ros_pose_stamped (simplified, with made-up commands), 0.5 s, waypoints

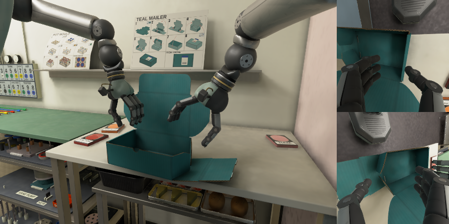R 473 -300 145, -3 53 -85, 12 84 53, 100, tips 0 -59 145, 23 58 147, 0 58 147, -23 58 147. L 512 -60 134, -1 -24 -97, 9 97 -24, 55, tips 0 37 145, 23 -37 146, 0 -36 146, -23 -36 146. Base. Camera -68 -441 315, 91 35 -21, 36 -93 0
right_pose: {position: {x: 0.4727, y: -0.2995, z: 0.1449}, orientation: {x: -0.054, y: -0.959, z: -0.276, w: 0.031}}
right_gripper: {position: 0.0995}
right_thumb: {thumb_x: 0.0000, thumb_y: -0.0591, thumb_z: 0.1453}
right_index: {index_x: 0.0230, index_y: 0.0581, index_z: 0.1466}
right_middle: {middle_x: 0.0000, middle_y: 0.0581, middle_z: 0.1465}
right_ring: {ring_x: -0.0230, ring_y: 0.0575, ring_z: 0.1471}
left_pose: {position: {x: 0.5121, y: -0.0600, z: 0.1343}, orientation: {x: -0.048, y: -0.992, z: 0.120, w: 0.002}}
left_gripper: {position: 0.0546}
left_thumb: {thumb_x: 0.0000, thumb_y: 0.0367, thumb_z: 0.1447}
left_index: {index_x: 0.0230, index_y: -0.0369, index_z: 0.1463}
left_middle: {middle_x: 0.0000, middle_y: -0.0355, middle_z: 0.1465}
left_ring: {ring_x: -0.0230, ring_y: -0.0357, ring_z: 0.1463}
base: {forward: 0.0000, left: 0.0000, turn_left: 0.000}

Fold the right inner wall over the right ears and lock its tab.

right_pose: {position: {x: 0.4537, y: -0.4171, z: 0.1132}, orientation: {x: -0.055, y: -0.960, z: -0.273, w: 0.034}}
right_gripper: {position: 0.0997}
right_thumb: {thumb_x: 0.0000, thumb_y: -0.0597, thumb_z: 0.1452}
right_index: {index_x: 0.0230, index_y: 0.0578, index_z: 0.1467}
right_middle: {middle_x: 0.0000, middle_y: 0.0582, middle_z: 0.1469}
right_ring: {ring_x: -0.0230, ring_y: 0.0579, ring_z: 0.1470}
left_pose: {position: {x: 0.5016, y: -0.1734, z: 0.1359}, orientation: {x: -0.048, y: -0.991, z: 0.125, w: -0.002}}
left_gripper: {position: 0.0990}
left_thumb: {thumb_x: 0.0000, thumb_y: 0.0605, thumb_z: 0.1449}
left_index: {index_x: 0.0230, index_y: -0.0592, index_z: 0.1466}
left_middle: {middle_x: 0.0000, middle_y: -0.0585, middle_z: 0.1467}
left_ring: {ring_x: -0.0230, ring_y: -0.0582, ring_z: 0.1465}
base: {forward: 0.0001, left: -0.0004, turn_left: 0.000}
